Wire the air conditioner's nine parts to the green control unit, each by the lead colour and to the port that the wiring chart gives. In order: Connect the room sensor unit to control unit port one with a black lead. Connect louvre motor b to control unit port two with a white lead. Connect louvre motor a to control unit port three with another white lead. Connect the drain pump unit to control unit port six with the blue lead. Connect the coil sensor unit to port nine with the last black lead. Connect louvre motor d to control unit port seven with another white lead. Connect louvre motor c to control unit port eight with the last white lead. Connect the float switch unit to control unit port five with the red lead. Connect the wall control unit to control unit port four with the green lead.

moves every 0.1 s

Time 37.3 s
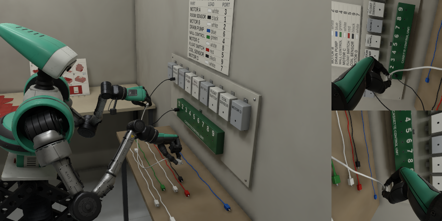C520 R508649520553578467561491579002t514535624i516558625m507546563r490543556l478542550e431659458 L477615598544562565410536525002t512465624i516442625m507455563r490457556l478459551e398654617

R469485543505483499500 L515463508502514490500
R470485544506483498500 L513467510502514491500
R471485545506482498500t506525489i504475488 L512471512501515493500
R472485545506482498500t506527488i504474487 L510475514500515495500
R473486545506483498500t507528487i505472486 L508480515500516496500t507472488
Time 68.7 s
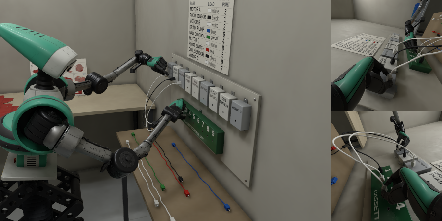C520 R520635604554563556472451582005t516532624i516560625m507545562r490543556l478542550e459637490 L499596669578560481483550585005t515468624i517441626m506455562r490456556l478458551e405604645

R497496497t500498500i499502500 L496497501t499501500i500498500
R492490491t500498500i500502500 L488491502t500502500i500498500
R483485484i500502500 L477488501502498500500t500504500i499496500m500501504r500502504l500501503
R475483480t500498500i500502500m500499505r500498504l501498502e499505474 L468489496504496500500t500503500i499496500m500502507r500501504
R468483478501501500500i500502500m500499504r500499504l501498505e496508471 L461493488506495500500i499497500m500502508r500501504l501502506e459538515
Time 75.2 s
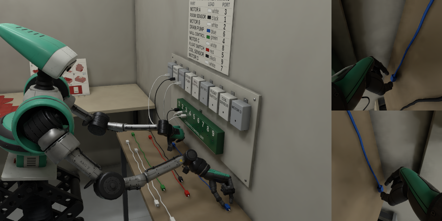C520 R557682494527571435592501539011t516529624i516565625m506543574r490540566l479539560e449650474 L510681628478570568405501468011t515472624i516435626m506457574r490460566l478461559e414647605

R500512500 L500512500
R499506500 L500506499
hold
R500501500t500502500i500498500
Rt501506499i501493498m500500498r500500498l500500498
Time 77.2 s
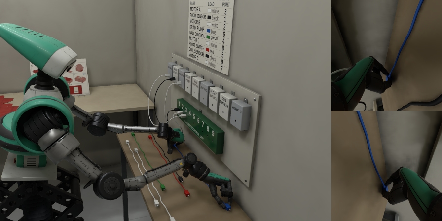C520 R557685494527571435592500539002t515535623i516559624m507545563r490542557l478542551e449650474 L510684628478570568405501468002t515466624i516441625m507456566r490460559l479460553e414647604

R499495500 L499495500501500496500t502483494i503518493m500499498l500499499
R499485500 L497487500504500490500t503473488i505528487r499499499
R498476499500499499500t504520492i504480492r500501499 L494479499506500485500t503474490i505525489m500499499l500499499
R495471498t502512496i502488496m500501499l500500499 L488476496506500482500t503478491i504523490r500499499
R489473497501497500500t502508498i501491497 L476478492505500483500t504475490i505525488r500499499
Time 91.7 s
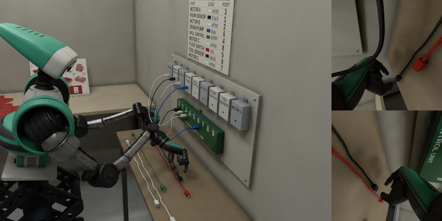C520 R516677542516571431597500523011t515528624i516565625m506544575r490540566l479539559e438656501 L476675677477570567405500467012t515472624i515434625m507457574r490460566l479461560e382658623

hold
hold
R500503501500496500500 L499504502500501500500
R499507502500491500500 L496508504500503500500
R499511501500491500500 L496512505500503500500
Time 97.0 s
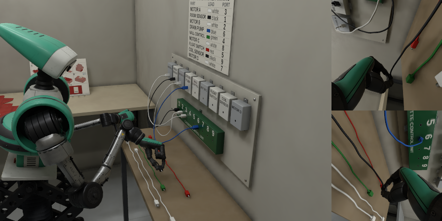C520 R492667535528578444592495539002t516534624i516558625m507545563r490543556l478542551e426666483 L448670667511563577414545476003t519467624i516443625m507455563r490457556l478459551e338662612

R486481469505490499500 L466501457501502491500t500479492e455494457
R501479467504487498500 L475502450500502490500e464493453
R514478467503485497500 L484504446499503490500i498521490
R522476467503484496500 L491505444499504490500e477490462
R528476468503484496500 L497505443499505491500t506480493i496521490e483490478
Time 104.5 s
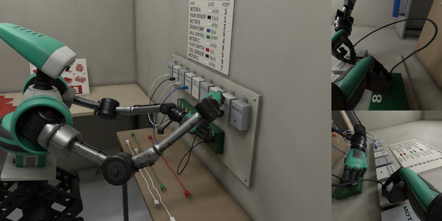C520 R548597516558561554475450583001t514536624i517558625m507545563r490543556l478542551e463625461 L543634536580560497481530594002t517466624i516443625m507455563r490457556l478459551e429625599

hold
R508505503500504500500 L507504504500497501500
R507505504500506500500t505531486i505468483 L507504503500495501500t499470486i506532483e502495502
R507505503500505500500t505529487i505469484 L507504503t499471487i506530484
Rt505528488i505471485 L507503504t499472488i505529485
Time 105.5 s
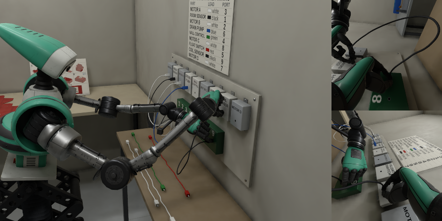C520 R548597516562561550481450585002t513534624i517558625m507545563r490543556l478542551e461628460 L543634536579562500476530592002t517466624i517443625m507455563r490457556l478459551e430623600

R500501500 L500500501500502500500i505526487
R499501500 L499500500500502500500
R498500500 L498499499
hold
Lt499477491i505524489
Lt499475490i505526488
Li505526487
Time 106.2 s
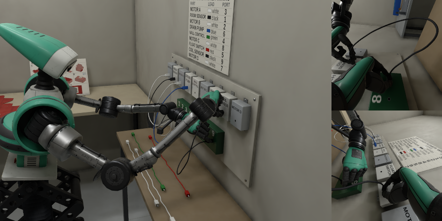C520 R547597516562561550481450584002t513535624i516558625m507545563r490543556l478542551e461629459 L543634536579562499478530593002t515466624i516443625m507455563r490457556l478459551e430623601

Rt505520493i504480492 Lt500481493i504520491
Rt502507498i501493498 Lt500493498i501507498
R499499500t500499500i499501500 L499499500t500501500i499499500
R499499500 L500500500t500501500
R499498499t500498500i499502500 L499499500t500501500i499498500
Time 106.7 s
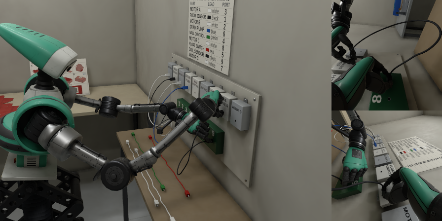C520 R547597516562561550481450584005t512533624i517560626m507545563r490543556l478542551e461628459 L542634536579562499478530593005t515468624i516441626m507455563r490457556l478459551e430623601

R494494495t500498500i499502500 L492494501t500502500i499498500
R488488490t501495500i499505500m500500502r500499501l500499501 L483488501t500504500i499495500m500500502r500501501l500501501
R482485487500502500500t502496500i499505499m500501504r500499502l500500503 L472483499498499498500i499495500r500500503l501501504
R479485486499504500500i499503499m500499505r500498506l501498505 L464482496496497497500t500502500m499501507r500501504l501501503
R477488486498506501500i499501500m500498508r500499504l500499503 L457482493495496495500m499501504r500503505l501501505
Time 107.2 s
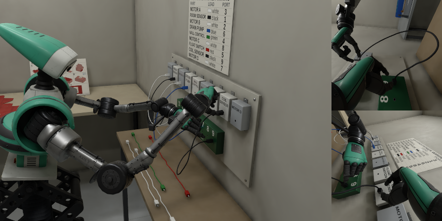C520 R542593512563561549482450585012t514528624i516565625m507546566r490542557l478541553e458629454 L534629535580560498478532592012t515473624i515436626m507455565r490457558l478460554e426628608

R477490486498507502500t501500500l501498504 L452481491494495493500t500499500m500502505r500503504
R478492486498508502500m499499505r500498503 L449481490493495492500m500501504r500502504l500501504
R478493487497508502500r500498503l501499503 L448482491492494492500r500500502l500500502
R477495486497509503500r500499503 L448484492492492492500m500500502r500500502l500500502
R477499484496511504500 L447488495493491493500m500499502
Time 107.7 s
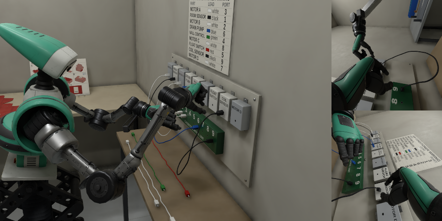C520 R529588503567565535498454589012t515528624i515566626m506543573r490539564l479539559e452631445 L506618530588547500474548584011t515472624i515434626m506458572r490460564l478461559e413646609

R477507481495513504500r500501501l500500501 L447496500494488495500r500500502e469533489
R478516477495515505500m500501501r500501501 L449504507495485497500r500499501e468529493
R480525475494516506500r500501501 L454514515496483499500m500499501e465527492
R483531474494516507500 L461522521497481502500e462526491
R486536474494515507500r500500501 L469528525498481505500
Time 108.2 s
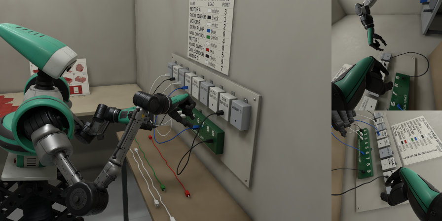C520 R519596492568572513523463590012t515528624i515566626m506544574r490540565l478539560e440635434 L483620534589543516460556572011t515472624i515434626m507457574r490460566l478461560e395661605

R489538474494515507500 L475532527500481506500
R491540475494515507500 L480535528501481507500e464516492
R492540477494514507500 L483536530501482508500e465513492
R493541478494514506500 L484536531501482509500e469509495
R492541479494514506500 L485536532501482509500
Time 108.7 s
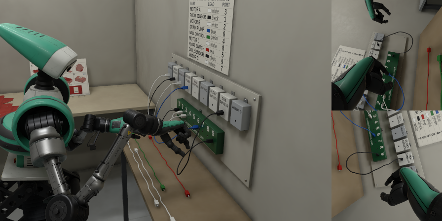C520 R513619477558580487551477583012t515528624i515566626m506544574r490540566l478539560e426644431 L470639552572554544431550552011t515472624i515434626m507456574r490460566l478461560e377668603

R491542481494514505500 L484535533501482509500
R491542483494515505500 L484534535501482510500
R491542486494515504500 L483532536501483510500
R490542489494515504500 L483530538501483510500
R489543492493515503500e476513507 L483529540501483511500e483499506
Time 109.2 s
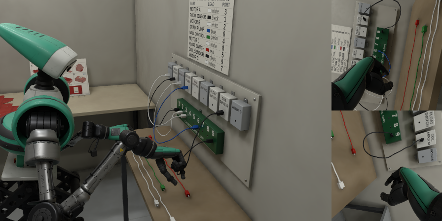C520 R508641468545582465573489568012t515528624i515566626m506544574r490540566l478539560e412651432 L460656571546563562411538528011t515472624i515434626m507456574r490460566l478461560e364669604

R488543494493516502500 L483527541501484511500e486498507
R488543497493516501500 L483525542501484512500e486498507
R488542500493516501500 L483523543501484512500e487498506
R490541503493516501500 L486521543501484512500
R492540505493516500500 L491520542501485511500
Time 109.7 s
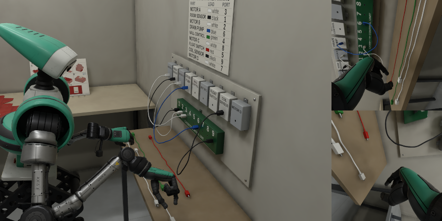C520 R502663466530577444589498545012t515528624i515566626m506544574r490540566l478539560e402657437 L451668593514569571402519501011t515472624i515434626m507456574r490460566l478461560e357668608

R497534509493515500500 L501518538500485511500
R503528513494514500500 L511516533499485510500
R508518515496511500500 L521511523499487508500
R511509514497508499500 L525506513499491506500
R511503512498506499500 L524502507499494504500
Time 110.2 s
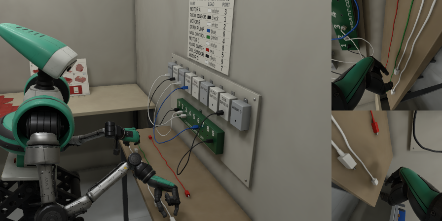C520 R502675470517572432597500525012t515528624i515566626m506544574r490540566l478539560e408663448 L454675608487570570402504478011t515472624i515434626m507456574r490460566l478461560e367669604

R508502510499504500500 L518501504499495502500
R504500505 L510501502
R501500502
L500499500
L500499500
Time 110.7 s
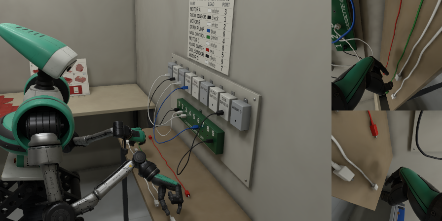C520 R505676474514571431598501520012t515528624i515566626m506544574r490540566l478539560e411664452 L460676609481570569404501473011t515472624i515434626m507456574r490460566l478461560e373669601

R500500500 L500501500
R499505502500495500500 L501505500500498500500
R497511503500490500500 L502510500500497500500
R497515502500491499500 L502514500500497500500
R499516501500495499500 L500516500
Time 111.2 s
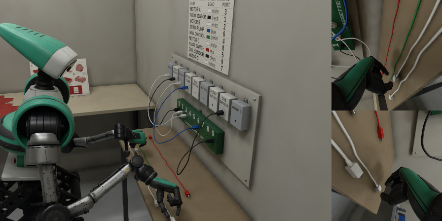C520 R505679475520571432596501529012t515528624i515566626m506544574r490540566l478539560e408663448 L461679609479570568405501470011t515472624i515434626m507456574r490460566l478461560e373669600

R500515501500498500500 L500515500
R500512500 L500513501
R499507500 L500507500
hold
R500500500
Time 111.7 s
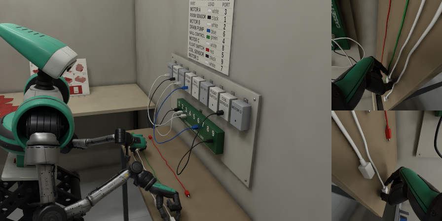C520 R505685475522570433595500531012t514528624i515566625m506544574r490540566l478539560e406663448 L461685609479570568405501469011t515471624i515434626m507456574r490460566l478461560e372669600

hold
Rt500502500i500497500 Lt500498500i500504500
R500500500t501505500i501495500 Lt500495500i501506500
Ri501494500 Li501506500
Rt501504500 Lt500496500
Rt500501500 Lt501492498i502511497m500500499r500500499l501500499
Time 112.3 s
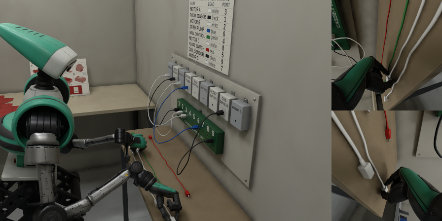C520 R505685475522570432595500531005t515532624i515561626m506544574r490540566l478539560e406663448 L461685609479570568405501469005t515467624i515439626m507456574r490460566l478461560e372669600

Rt501511497i502487496m500500498r500500498l501501499 Lt501491497i502512496m500500497r500500497l501500497
Rt502520493i504478491m500500497r500500497l501500497 Lt501495498i501508497
Rt502523491i504476489m500500497r500500497l501500497 Lt501496499i501506498m500500497r500500497l500500497
Rt502520492i504478491m500500497r500500497l501500497 Lm500500497r500500497l500500498
Rt502519493i502479492m500500497r500500497l501500497 Lt501492498i501507498m500500497l500500498
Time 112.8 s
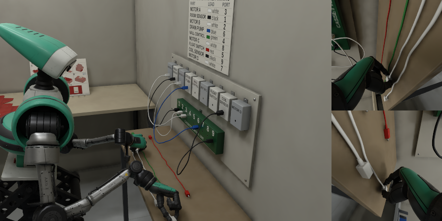C520 R505684475523570432595499531001t514535623i520559625m506544571r490540563l479539556e406663448 L461685609479570568405501469004t515468624i516441625m507456570r490460562l479461556e372669600

Rt504518494i500480492m500500497r500500497 Lm500500497r500500497l501499498
Rt505517494i499481492m500500497r500500497l500500498 Lm500500497l501499498
Rt506514495i499484493m500500497r500501497l500500498 Lm500500497r500499498l500499498
Rt506511497i498487495m500500497l500501498 Lm500500497
Rt505510497i500490496m500500497r500501498 Lt501493498i501506498r499499499l500499499
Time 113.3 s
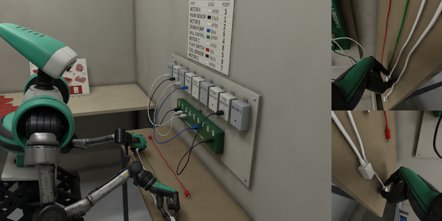C520 R504685475522570433595500531003t516534624i516558625m506544566r490541558l479540553e406663448 L461685609479570568405501469004t515467624i516441625m507456565r490459558l479459553e372670600

Rt503510497i501491497m500500497l500501499 Lr499499499
R500495499t504517494i503484494m500501499r499502499l500501499 L500494500t501489497i502510497e503499504
R499484499t504526489i505475488 L499484500t501487496i502513496r500499499l500500499
R497474498501498501500t503524490i504476489m500501500l500501499 L495473498500501500500m500499499
R492469497502495503500t501516495i502484494m500500499r500501499 L487467494500503500500t501487496r500499498
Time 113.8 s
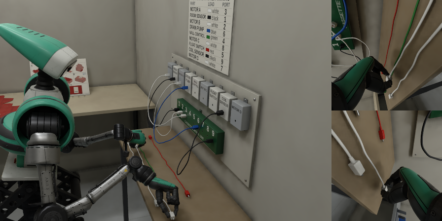C520 R504678475523571434594501533002t517535624i516558625m506545564r490542557l478541551e407663447 L460677609480570568404501471003t515466624i516442626m507455564r490458557l478459552e373669601

R486474494504492505500t501512496i502488496 L477470489501505499500m500499499e487501499
R481485492506488508500t501513496i502487496 L469480485501507498500t502484495i503516494e471504494
R483490491507485508500t501517494i503484494 L470486479501510497500t502481493i503519492e469503495
R490485491508483506500t501519493i504480492 L479485472502513497500t502478492i504522491
R498477490509483504500t501522491i504477490 L492482465502515497500t503476490i505524489
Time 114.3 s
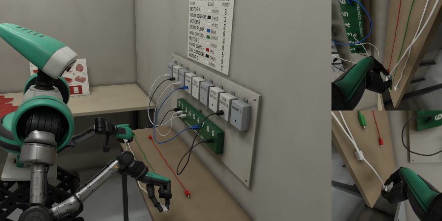C520 R497670471528580447584506553002t517534624i517559626m506545563r490543556l478541551e400657437 L448667600493570571401505486003t515466624i516442625m507455563r490457556l478459551e362670600

R505470490509482502500t502525490i504475488 L503480459501517496500t503473488i505526487
R510464491508482500500t503527488i503472486 L511477455500518496500t504472488i506528487
R513461492508483498500 L516476453499518496500e525500492
R515459493509484497500i505473487 L519475454499518496500e530498493
R517457494509484497500 L520475456499519496500e529498490
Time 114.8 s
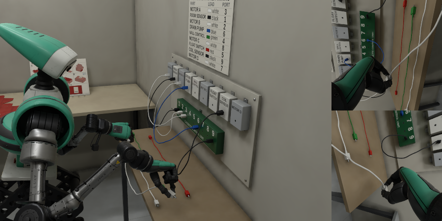C520 R502652468541586470564496577002t516535624i516558625m506545563r490543556l478541551e404651430 L455656577521569570402512517002t515466624i516442626m507455563r490457556l478459551e371670597

R518456497508484496500 L520475457499520496500e525498488
R519456501508483495500 L520476460499520496500
R520456504509483494500 L519475464498520495500
R520456508509484494500 L517476467498520496500
R521455512509484493500 L515476471497520496500e523493501
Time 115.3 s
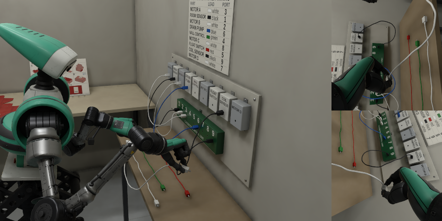C520 R514626471555584500534477591002t516535623i517559625m506545563r490543556l478541551e419643427 L467642554550567555417520552002t515466624i516442626m507455563r490457556l478459551e383668591

R521455515509484492500 L515476475497520496500e529489515
R522456518509484492500 L515477480497520496500e532484526
R524457521509485491500 L517479484497520497500e531480531
R526459522509485491500 L524482489497520498500e530474537
R529464522509484492500 L535486495497519499500e530468541
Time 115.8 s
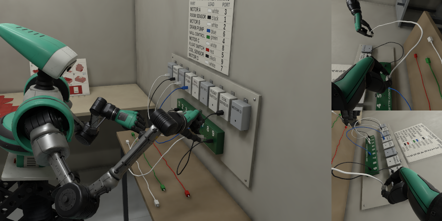C520 R527603482562573529504460592002t516535623i517559625m506545563r490543556l478541551e436632428 L477631544569565531441526577002t515466624i516442626m507455563r490457556l478459551e399660603

R530471520508485493500 L546491502498518500500e523471535
R529482517506488494500 L553497509498515501500e517477523
R527490514505491495500 L556500514498512501500
R524496511504492497500 L556503518499510501500
R521499509503493498500 L555505519499509500500
